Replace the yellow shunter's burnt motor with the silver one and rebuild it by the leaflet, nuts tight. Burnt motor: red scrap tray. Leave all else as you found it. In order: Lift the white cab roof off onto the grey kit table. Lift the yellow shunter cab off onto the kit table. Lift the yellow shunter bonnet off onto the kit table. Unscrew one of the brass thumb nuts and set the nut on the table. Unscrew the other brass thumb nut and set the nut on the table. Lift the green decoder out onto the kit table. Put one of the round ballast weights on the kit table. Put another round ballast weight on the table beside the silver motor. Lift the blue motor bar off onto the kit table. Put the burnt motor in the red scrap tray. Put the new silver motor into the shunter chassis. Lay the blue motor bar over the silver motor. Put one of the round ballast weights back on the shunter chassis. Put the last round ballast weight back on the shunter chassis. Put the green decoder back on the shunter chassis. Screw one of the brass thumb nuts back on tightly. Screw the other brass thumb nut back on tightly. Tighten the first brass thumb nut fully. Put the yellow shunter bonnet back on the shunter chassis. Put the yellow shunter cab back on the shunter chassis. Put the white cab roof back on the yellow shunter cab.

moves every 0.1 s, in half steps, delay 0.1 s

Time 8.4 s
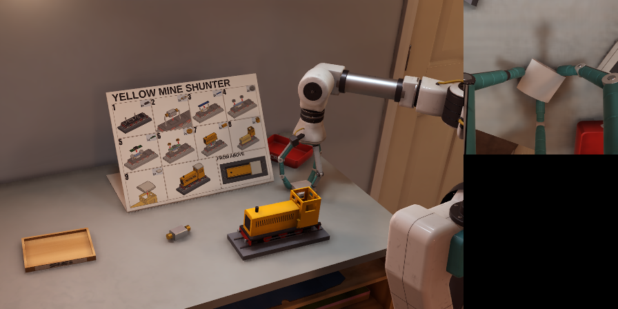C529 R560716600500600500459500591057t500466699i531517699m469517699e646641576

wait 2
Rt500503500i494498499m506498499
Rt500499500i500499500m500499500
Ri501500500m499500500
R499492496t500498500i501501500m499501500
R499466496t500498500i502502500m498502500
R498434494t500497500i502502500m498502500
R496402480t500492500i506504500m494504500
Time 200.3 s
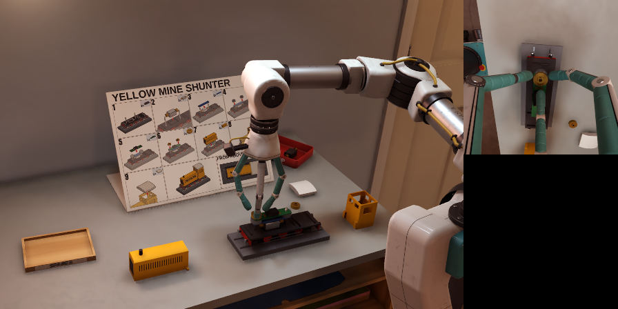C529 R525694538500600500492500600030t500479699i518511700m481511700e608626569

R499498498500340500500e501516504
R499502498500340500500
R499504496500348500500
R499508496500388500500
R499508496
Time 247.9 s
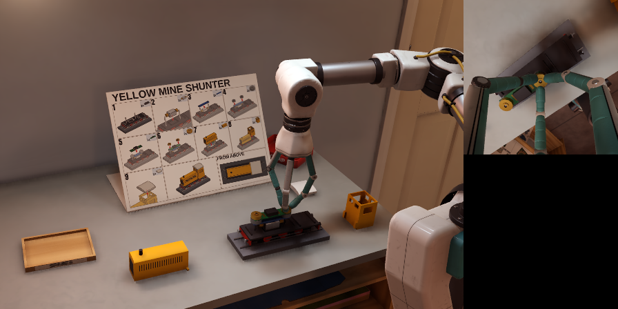C529 R543696545500600500565500424012t500488698i511506698m488506698e627620572

R499504498500654500500
R499504498500652500500e504476492
R499504498500652500500
R499504498500652500500
R499504498500652500500
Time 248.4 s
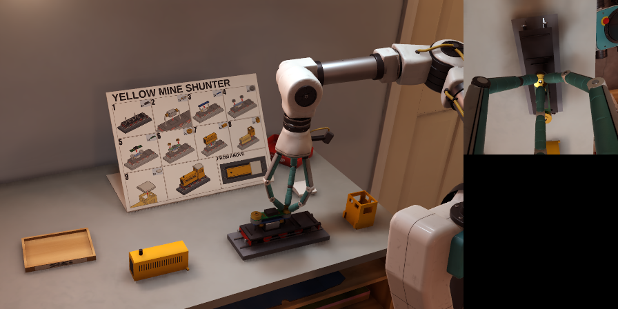C529 R543696545500600500468500405012t500489698i511506698m488506698e628615571

R499504498500628500500
R499504498500584500500
R499504498500542500500
hold
hold
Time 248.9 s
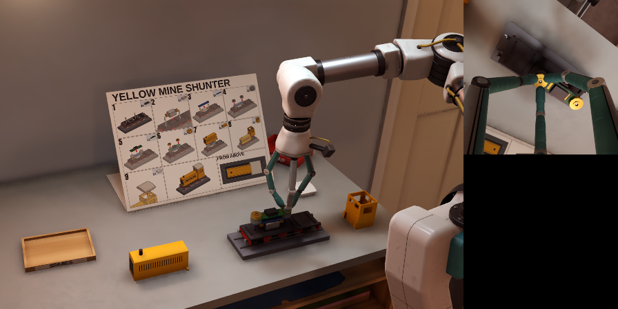C529 R543696545500600500412500453012t500488698i511506698m488506698e628611570

hold
R499494498
R499488498502494499500t500503499i494497498m507497498
R499486498502456499500t500496501i502501500m499501500e502498499
R499486498502412499500t500491502i507504501m493504501
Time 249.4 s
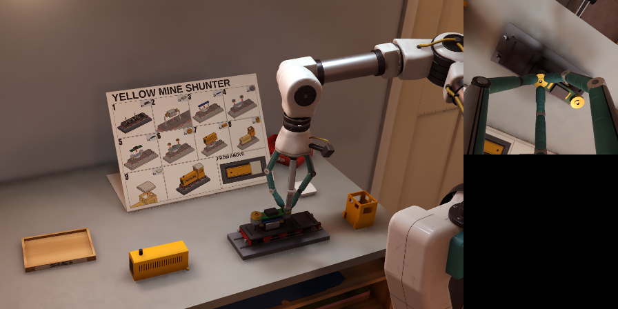C529 R543696545500600500411500454012t500488698i511506698m489506698e628611570

R501490496500376500500t500490502i508505501m491505502
R501498496500358500500
R499500498500354500500i502501501
R499498498500352500500
R499498496500352500500e501526508
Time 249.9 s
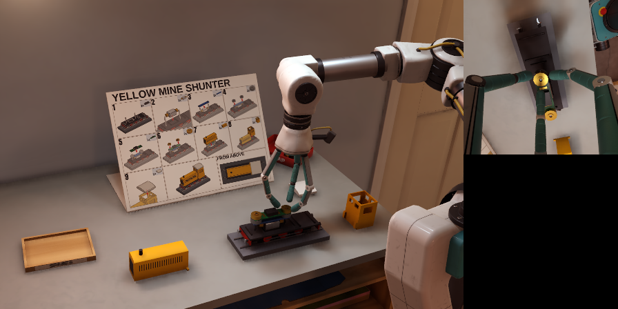C529 R543694545500600500475500403030t500479699i519511700m481511700e628615571

R499498498502350499500
R499498498502350499500
R501498496502350499500
R499500496500352500500
R499498498500352500500e502522506
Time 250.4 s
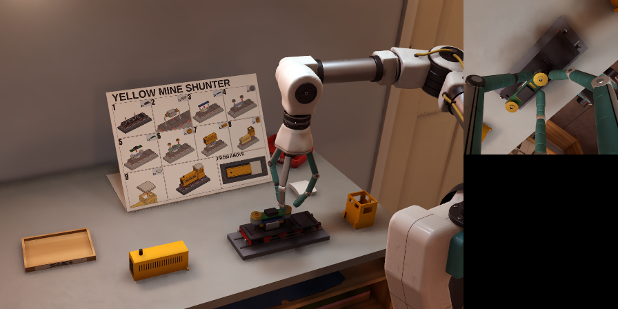C529 R543694545500600500570500428030t500479699i518510700m481511700e627619572

R499498498500352500500
R499496498500350500500
R501500496500350500500
R499500496500350500500
R499498496500352500500e499520504
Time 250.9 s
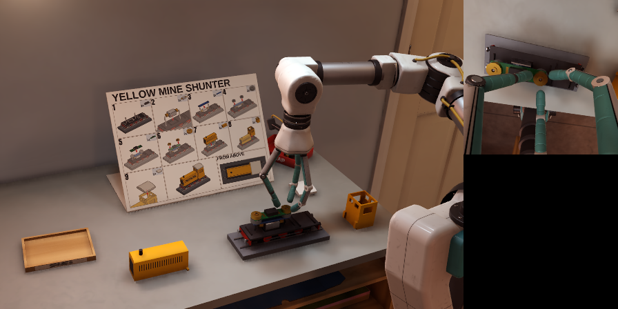C529 R543694545500600500598500521030t500479699i518510700m481511700e627624573

R499498498500352500500
R499500498500352500500
R499504498500358500500
R499506498500396500500e503514503
R501508496500440500500
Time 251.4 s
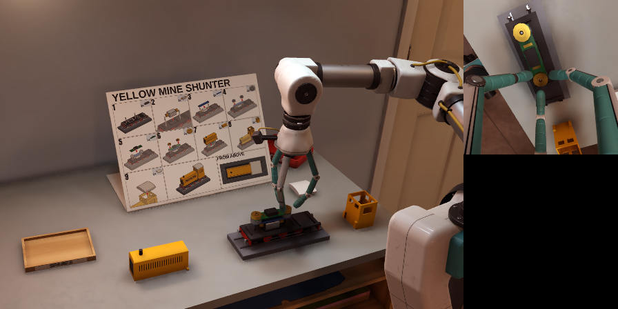C529 R543695545500600500536500593030t500479699i518510700m481511700e627628574

R499508498
hold
R499504498
hold
hold
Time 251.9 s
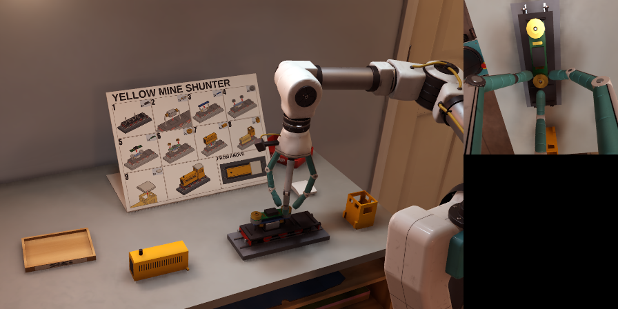C529 R543696546500600500519500598030t500479699i518510700m481511700e627629574

hold
Rt500503500i497498500m503499500
Rt500505500i495497500m505498500
Ri495497500
Rt500505500i495497500m504497500
Rt500502500i497499499m502498500
Rt500507497i489494495m509494496
Rt500513495i482490492m517490493
Rt500517493i478487490m521488490
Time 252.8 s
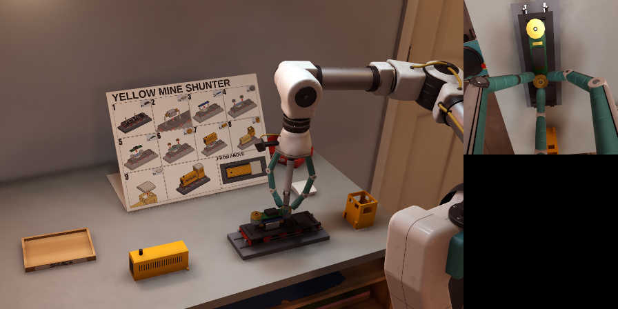C529 R543696545500600500519500598021t500483700i515508700m485509700e627629574

R499498496500508500500i479488491m520488491
R501502496500544500500t500509498i485492495m514492495
R501502496500588500500t500510497i484491494m515491494
R501502496500624500500t500511496i482491493m517490493
R499502496500642500500
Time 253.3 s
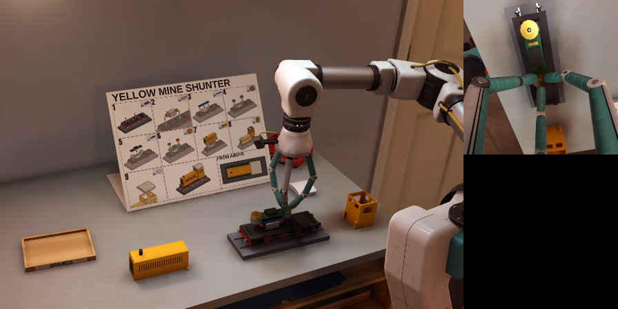C529 R543696546500600500536500593012t500488698i511506698m489507698e627628574

R499502496500650500500e503484497
R499502496500652500500
R499502496500652500500
R499502496500650500500
R499502496500650500500e503484497
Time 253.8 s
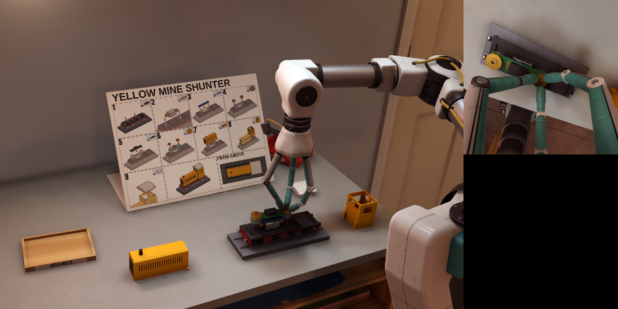C529 R543696546500600500598500522012t500488697i511506698m489507698e627625574

R499502496500650500500
R499502496500652500500
R499502496500652500500e507478496
R499502498500652500500
R499502498500652500500
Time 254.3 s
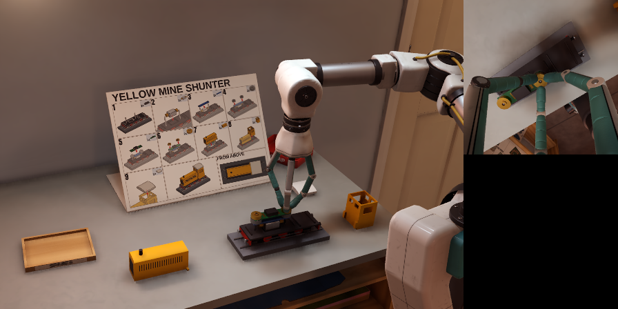C529 R543696545500600500570500429012t500488697i511505698m489507698e627621573

R499502498500652500500
R499502498500652500500
R499502498500652500500e506476494
R499504498500652500500
R499502496500652500500
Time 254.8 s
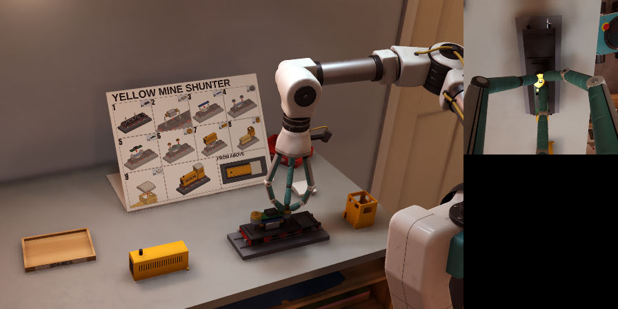C529 R543696545500600500476500403013t500489697i513502698m492511698e627617571

R499502496500644500500
R499502496500606500500
R501502497500562500500
hold
hold
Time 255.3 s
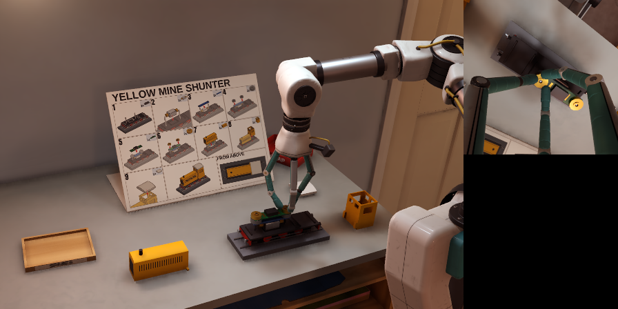C529 R543696545500600500412500453014t500489697i514499698m494513698e627612570

R499502496
hold
hold
R499490496t500509497i482496494m512487494
R497478497500494500500t500501500i492501498m503492498
R492476494500454500500t500493502i502507501m493498501
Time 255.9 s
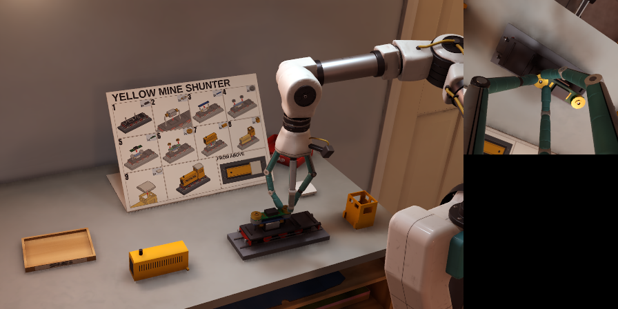C529 R543696545500600500410500456014t500489697i514498698m494514698e628612570

R484478490501408502500t500490502i506510501m489500501
R471490482500368500500i509510502m487502502e474520504
R455498479500352500500t500496501m492500501e456522502
R443498474502346499500
R438498470502344499500
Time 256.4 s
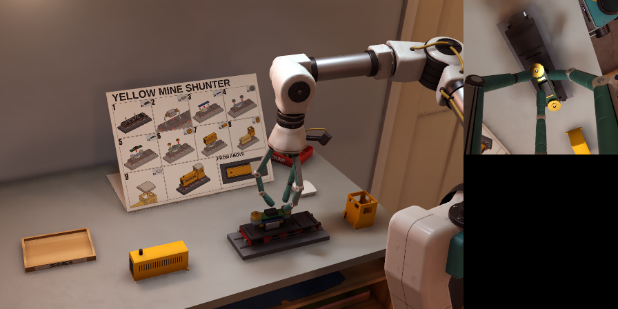C529 R538693543500600499458500409029t500479699i518510699m482511699e624614570

R439500467501342502500
R442500471500342500500
R452498476501344502500
R464498480501344502500
R479498488501344502500
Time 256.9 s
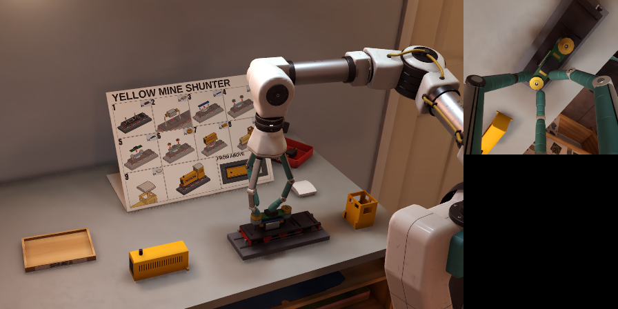C529 R527693538501600500560500420030t500479700i518510699m481511699e611619568

R489498493500344500500e490524503
R497498497500342500500e497516503
R499498496500342500500
R499498496500342500500
R499498498500344500500
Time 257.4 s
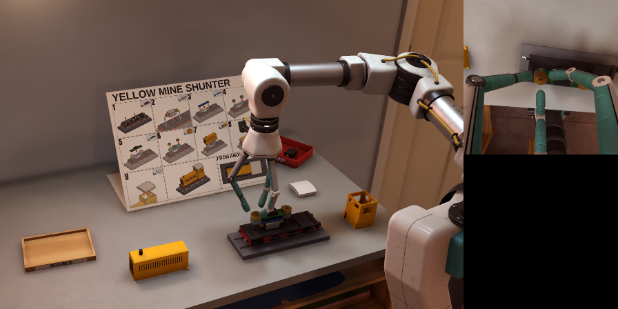C529 R525693537500600500599500514030t500479700i518510699m481511699e608623569

R499498498500344500500
R499498498500344500500
R499498496500342500500
R501500496500342500500
R499506496500342500500e501518504
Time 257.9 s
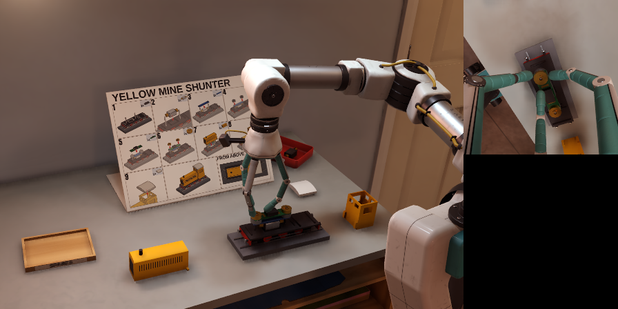C529 R525693537500600500536500593030t500479700i518510699m481511699e608627569

R501514497500352500500
R499514498500392500500
R499512498500438500500
R499508498500474500500
R499506496
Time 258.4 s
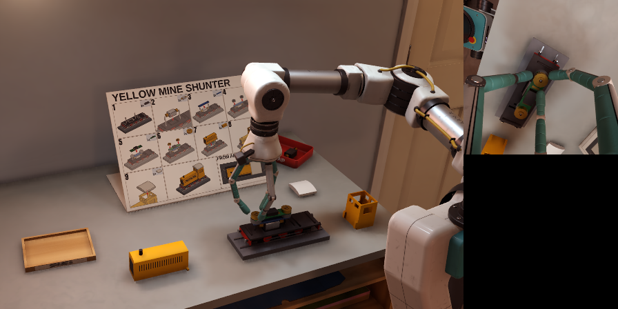C529 R525696537500600500459500591030t500479700i518510699m481511699e607631570

hold
hold
R499500498
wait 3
Rt500503500i498499500m501499500
Rt500505500i497498500m503498500
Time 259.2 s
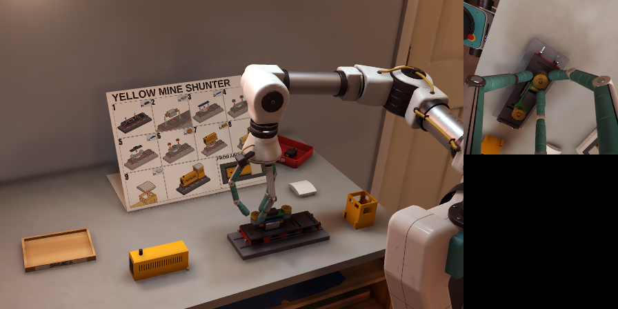C529 R525697538500600500457500591029t500479700i518510699m482511699e607631570

Rt500505500i497498500
Rt500505500i497498500m503498500
Rt500500499i496498501m503498501
Ri500501500m504498500
Rt500505498i496498498m504498498
Rt500513497i488494495m511494495
Rt500517495i482490493m516491493
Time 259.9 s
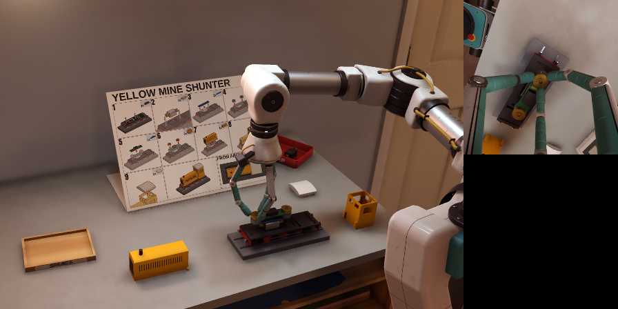C529 R525696538500600500458500591021t500483699i515508699m486508699e607631570

Rt500512497i486492495m513492495
R499502498500508500500t500505499i494496498m505496498
R499504498500546500500t500504499i494497498m506497498
R499504498500590500500t500505499i493496498m507496498
R499504498502626499500t500506498i491495497m508495497
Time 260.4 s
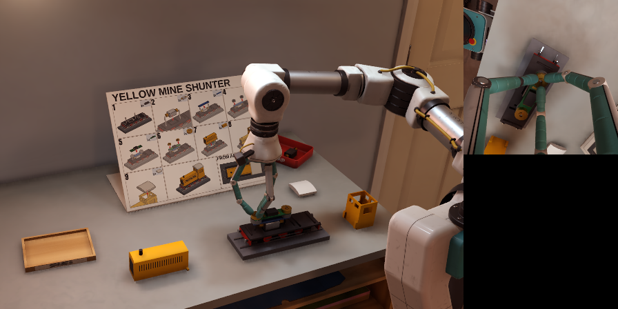C529 R525696537500600500468500595012t500489698i511506698m489507698e607631570

R499504498502642499500t500508498i489494497m510494497
R499504496502648499500t500509497i488494496m511493496e504486499
R499504498500650500500t500510497i487493495m513492495
R499504498500652500500t500511496i485492494m514491494
R499504498500652500500t500512496i484491494m515490494
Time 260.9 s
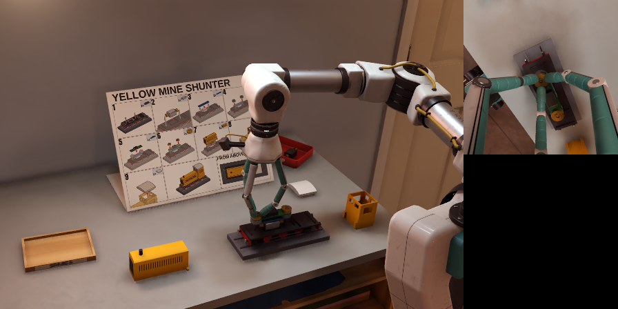C529 R525696537500600500558500581012t500489698i512506698m489507698e608629570

R499504498500652500500t500513495i483491493m516490493
R499504498500652500500e504486499
R499504498500652500500
R499504498500652500500
R499504498500652500500
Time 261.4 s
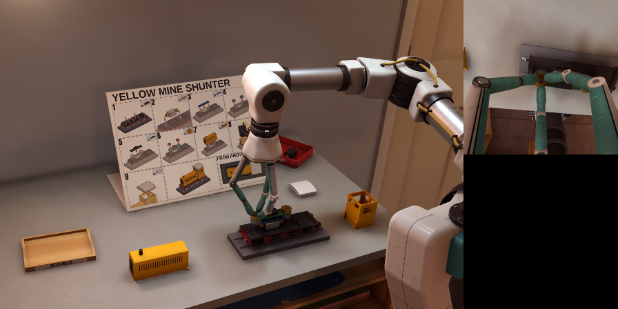C529 R525696537500600500600500493012t500489698i512506698m489507698e608626569

R499504498500652500500
R499504498500652500500e503482497
R501504497499652498500
R501504497500652500500
R501504497499652498500
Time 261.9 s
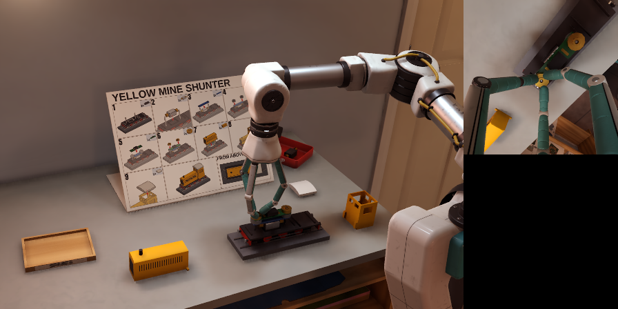C529 R525696537500600500546500411013t500490697i515502698m492511698e608622568

R503504497500652500500e505480496
R501504497500654500500
R503504495500654500500
R503504495500646500500e503476495
R503504495498608501500
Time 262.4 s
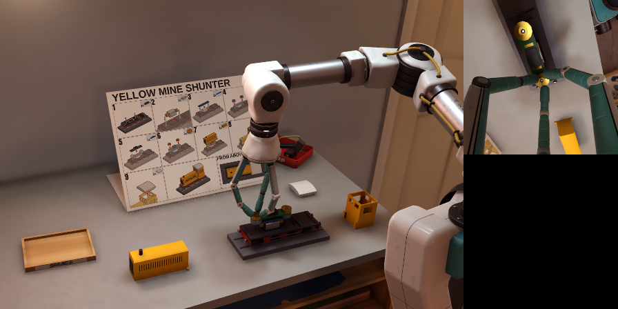C529 R525696538500600501449501414014t500489697i516501698m494511697e609617567

hold
hold
hold
hold
hold
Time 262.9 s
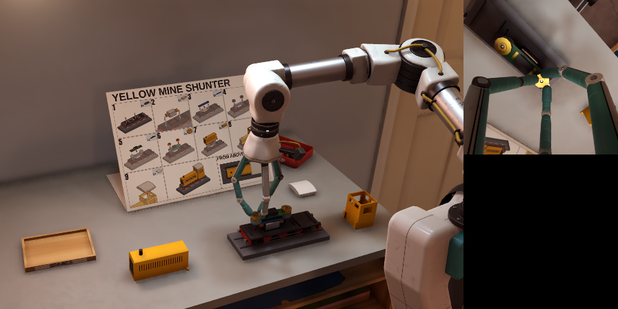C529 R525696538500600500421500438014t500490697i515498698m495514697e609615566

R496480493499496498500t500508497i485497494m509489495
R493458492499486498500t500493501i500506499m494497500
R476446485500448500500t500476502i516515502m478507502
R460450480500408500500t500468503i526521504m469510503
R447472473500374500500i520517503
R438490472500360500500
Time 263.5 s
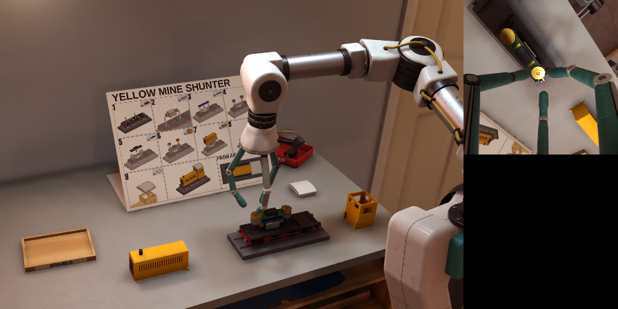C529 R523690536500600500436500423047t500468699i527511699m477518699e607613565

R438498470500354500500i502503500
R438502472501352502500m499501501e438524478
R438506472501352502500
R438508472501352502500
R439512469501352502500
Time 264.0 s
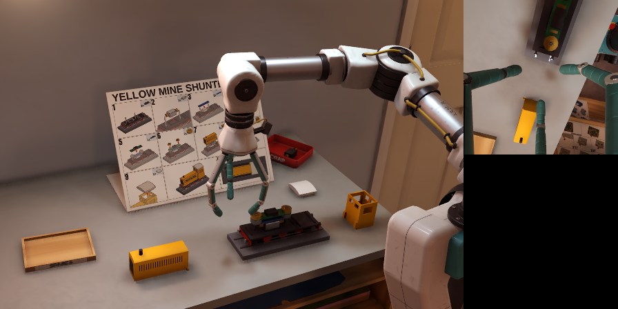C529 R510689531500600500528499404068t500460699i535520700m465520700e594618561

R438512470501352502500
R438514470501352502500
R438514472503352501500
R440514471503352501500
R438514472501352502500
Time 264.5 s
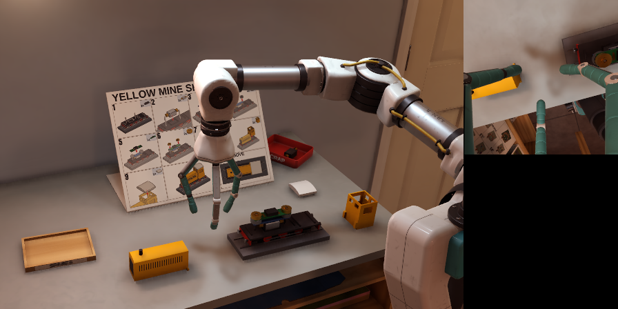C529 R498692526500600500596500473068t500460699i535520700m465520700e582623555

R438514470500352500500
R438514470500352500500
R439516469501352502500
R440514471501352502500
R440516471501352502500
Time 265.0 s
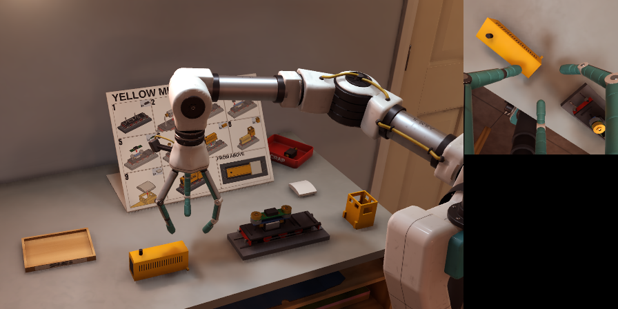C529 R486695521501600500574500567068t500460699i535520700m465520700e571628546

R438516472501352502500
R438516470501352502500
R441514473501360502500
R458508480501398502500
R477504487500442500500
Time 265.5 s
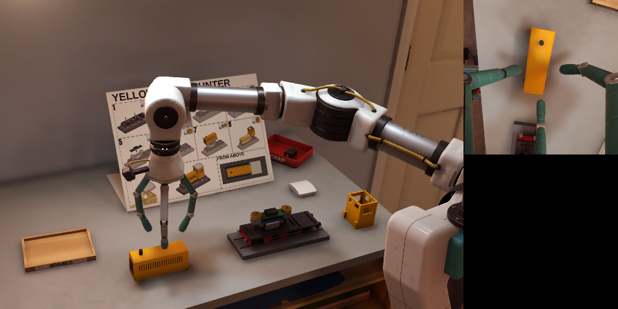C529 R474698515500600500484500599068t500460699i535520700m465520700e561632534

hold
hold
hold
hold
R504524499
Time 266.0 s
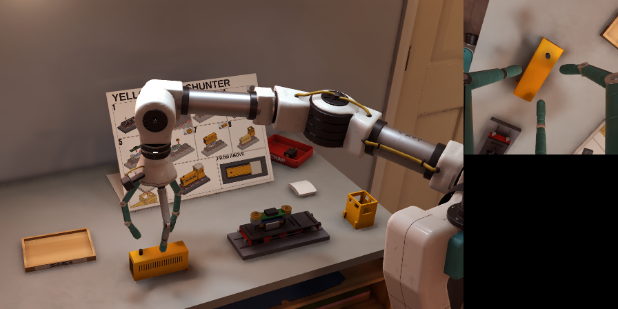C529 R471699514501600500460500591068t500460699i535520700m465520700e558633531

R504546499501500502500
R504560499
R502554499
R502534499
hold
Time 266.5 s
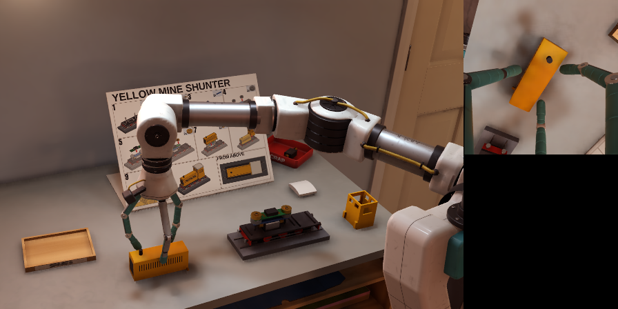C529 R471707514500600500459500591068t500460699i535520700m465520700e559637532

hold
R501500497
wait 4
R504498499
hold
hold
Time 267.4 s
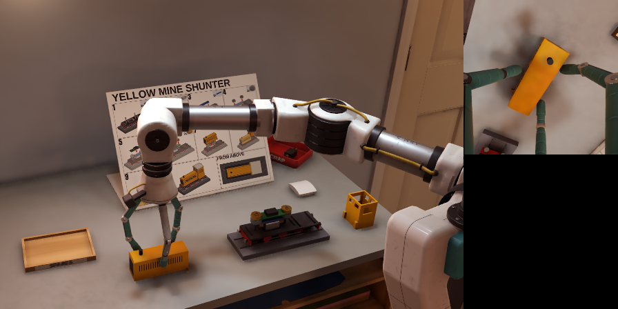C529 R471709514500600500460500591068t500460699i535520700m465520700e559638533

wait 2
Rt500505501i495497500m505497500
Rt500510501i491495500m509494500
Rt500504500i495497499m505497499
Rt500502500i499500500m501499500
Rt500503499i499499499m501499499
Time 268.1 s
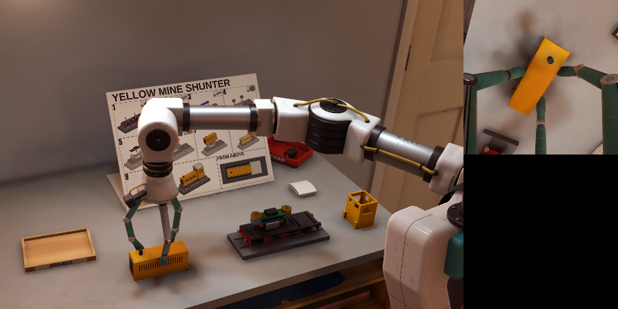C529 R471709514500600500460500591055t500465700i529517699m471517700e559638533

Rt500508499i493496499m507495499
Rt500508498i492495498m508495498
Ri493495499
Ri496495499
Ri497495499m503495499
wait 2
R509474501
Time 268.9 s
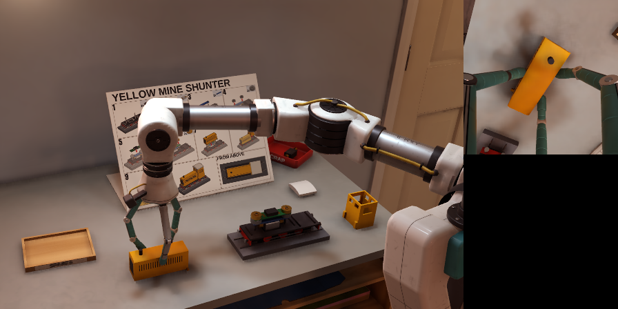C529 R471709514500600500460500591049t500467699i525516699m475516699e559638533

R521450506i498494499m502494499
R546424519
R571412531
R597414544
R611420550
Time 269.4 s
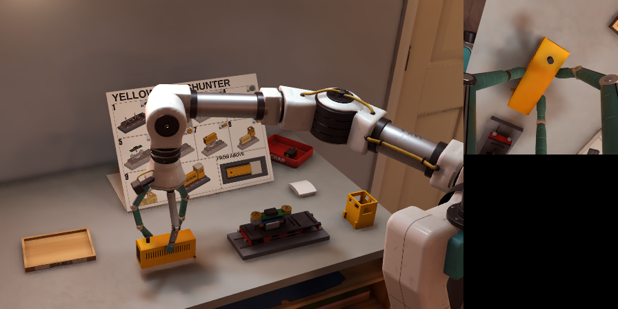C529 R477700516499600500460499591049t500467699i526516699m475516699e564633539

R620430551
R623438554i499495500m501495500
R626444556
R626448558
R627454555
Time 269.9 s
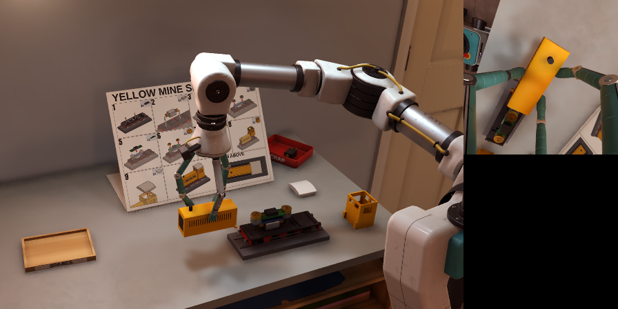C529 R499686527499600500460499591049t500467699i526516699m475516699e584626556

R627460555e618486558
R627474555e618492552
R623490554e618498545
R600516543e598516537
R571536531
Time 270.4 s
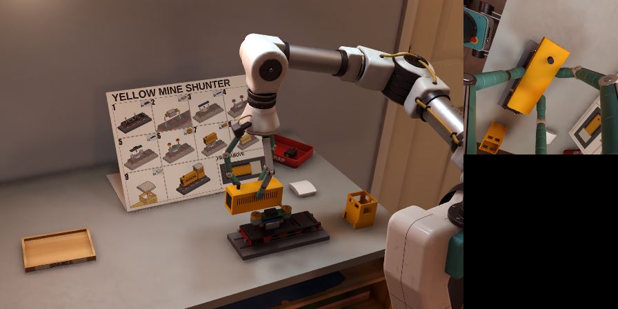C529 R524680539499600500460499591049t500467699i526516699m475516699e608623568

R539534517
R516522505
hold
R501500496
hold
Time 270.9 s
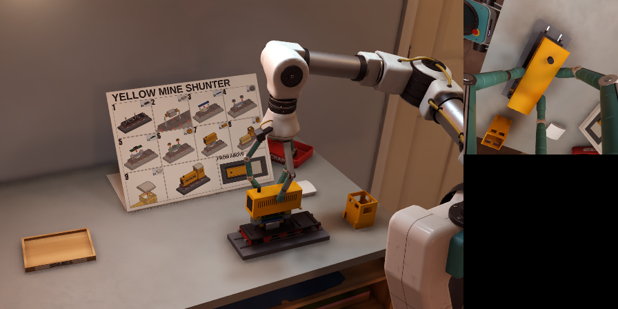C529 R534685544499600500460500591049t500467699i526516699m475516699e617626572

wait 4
R497496497
hold
hold
R499498496
hold
hold
R499526496
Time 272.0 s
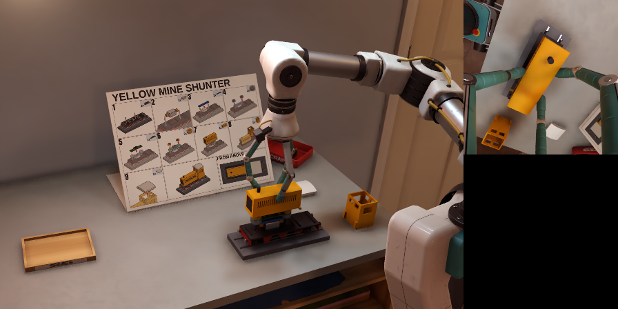C529 R534685544500600500460500591049t500467699i526516699m475516699e617626572

R499552496500498500500
R499566496
R499560498
R499542496
R499528498
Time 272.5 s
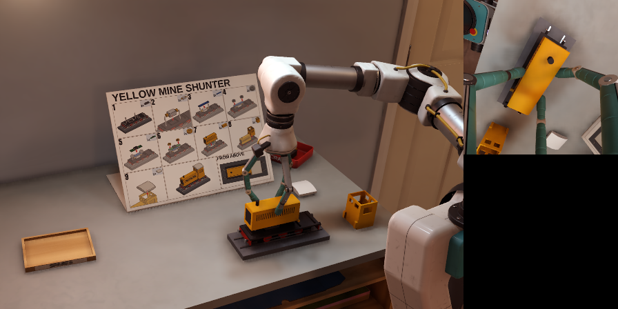C529 R534694543500600500459500591049t500467699i526516699m475516699e617631573

R499516498
R499510498
hold
hold
hold
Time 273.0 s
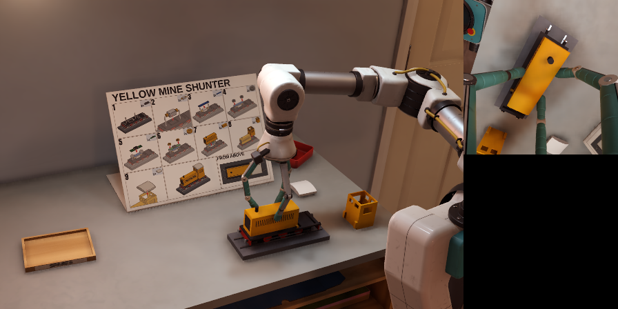C529 R533698544500600500459500591049t500467699i526516699m474516699e617633573

hold
R501498496t500503500i499497500m501497500
Rt500499500i500500501m500500501
Ri501501500m499500500
R499494496t500499500i502501500m498501500
R499472496t500498500i503501500m497501500
R501446497t500497500i503501500m497501500
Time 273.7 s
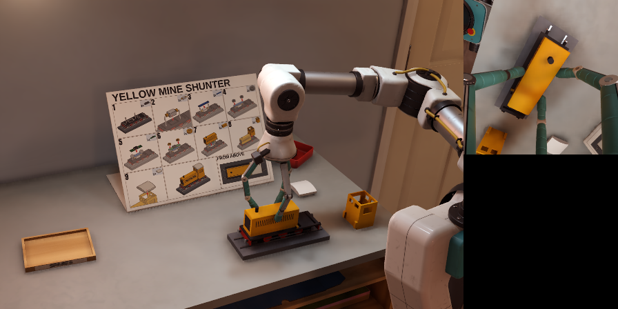C529 R534698543500600500459500591053t500465699i527517700m473517700e617633573

R511434503t500492500i509504500m491504500
R528440508t500493500i509504500m491504500
R557464521
R588486530
R609506538e614510515
